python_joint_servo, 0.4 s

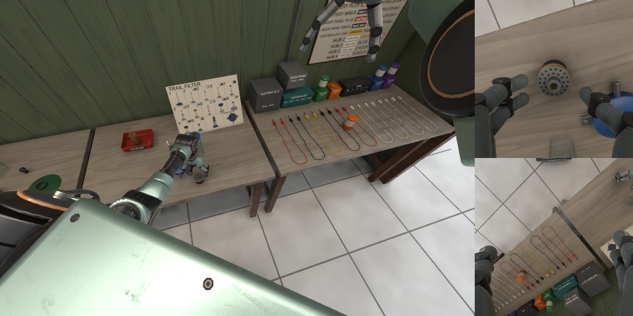R joints 112 -20 5 8 -115 -68, 622 -20 670, 0 0 -100, 0 100 0, 126, tips 0 -75 146, 12 74 147, -12 74 147. L joints 16 18 65 18 -82 -78, 491 389 72, 0 0 -100, -33 94 0, 57, tips 0 38 145, 12 -36 147, -12 -36 147. Torso joints 894. Base. Camera 123 28 865, 54 21 -81, 37 -93 0
right.servo_j([1.947, -0.347, 0.079, 0.137, -2.002, -1.189])
right.gripper.move(0.126)
right.move_thumb(0.000, -0.075, 0.146)
right.move_index(0.012, 0.074, 0.147)
right.move_middle(-0.012, 0.074, 0.147)
left.servo_j([0.277, 0.320, 1.141, 0.311, -1.432, -1.365])
left.gripper.move(0.057)
left.move_thumb(0.000, 0.038, 0.145)
left.move_index(0.012, -0.036, 0.147)
left.move_middle(-0.012, -0.036, 0.147)
torso.move(0.894)
base.move(0.000, 0.000, 0.000)

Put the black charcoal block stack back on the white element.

right.servo_j([1.950, -0.347, 0.074, 0.138, -1.999, -1.189])
left.servo_j([0.320, 0.293, 0.963, 0.289, -1.301, -1.404])
left.move_thumb(0.000, 0.037, 0.145)
left.move_index(0.012, -0.037, 0.147)
left.move_middle(-0.012, -0.037, 0.147)
